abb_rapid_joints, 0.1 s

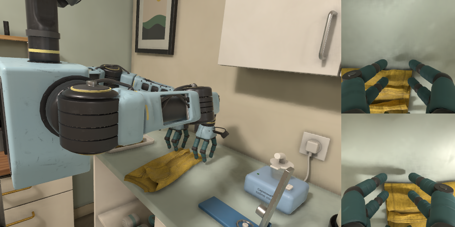R joints 90 -2 -106 37 -78 79 26, 603 -31 909, 2 0 -100, -97 -22 -2, 36, tips 18 -26 131, 19 26 131, -19 26 131, -19 -26 131. L joints 93 19 -105 65 99 -78 -121, 572 105 908, 0 0 -100, 97 23 0, 36, tips 18 26 131, 19 -26 131, -19 -26 131, -19 26 131. Torso joints 694. Base. Camera -47 -575 1288, 62 74 -25, 78 -63 8
T_ROB_R: MoveAbsJ [90.2,-2.3,-105.9,37.3,-77.9,79.5,25.8], vmax, fine, tool0;
T_ROB_R: g_MoveTo 35.8;
T_ROB_R: Set_thumb [18.4,-26.3,131.2];
T_ROB_R: Set_index [18.6,25.7,131.0];
T_ROB_R: Set_middle [-18.6,26.0,131.3];
T_ROB_R: Set_ring [-18.6,-25.6,131.4];
T_ROB_L: MoveAbsJ [92.8,18.5,-105.0,65.0,98.5,-78.2,-121.5], vmax, fine, tool0;
T_ROB_L: g_MoveTo 35.9;
T_ROB_L: Set_thumb [18.4,25.9,130.9];
T_ROB_L: Set_index [18.6,-26.2,130.8];
T_ROB_L: Set_middle [-18.6,-25.9,131.0];
T_ROB_L: Set_ring [-18.6,26.0,131.1];
Set_torso [693.9];
Set_base [0.0,0.0,0.0];

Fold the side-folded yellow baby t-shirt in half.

T_ROB_R: MoveAbsJ [89.3,-2.7,-106.2,36.5,-78.2,78.8,25.5], vmax, fine, tool0;
T_ROB_R: g_MoveTo 35.6;
T_ROB_R: Set_thumb [18.4,-26.4,131.2];
T_ROB_R: Set_index [18.6,25.8,131.0];
T_ROB_R: Set_middle [-18.6,25.9,131.2];
T_ROB_R: Set_ring [-18.6,-25.7,131.3];
T_ROB_L: MoveAbsJ [92.9,18.1,-106.7,64.7,99.4,-76.9,-121.6], vmax, fine, tool0;
T_ROB_L: g_MoveTo 35.5;
T_ROB_L: Set_thumb [18.4,26.0,130.9];
T_ROB_L: Set_index [18.6,-26.3,130.7];
T_ROB_L: Set_middle [-18.6,-26.0,131.0];
T_ROB_L: Set_ring [-18.6,25.6,131.0];
